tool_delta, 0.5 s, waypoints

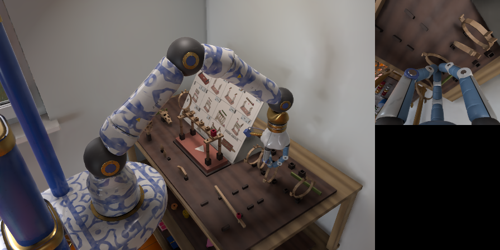R 248 714 771, 0 100 0, 74 0 67, 3, tips 0 -8 146, 10 5 147, -8 4 147. Base. Camera 833, -3 57 82, 100 6 0

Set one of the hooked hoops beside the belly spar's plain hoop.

R518498436501500501497t500502499i495498498m506498497 B500500500
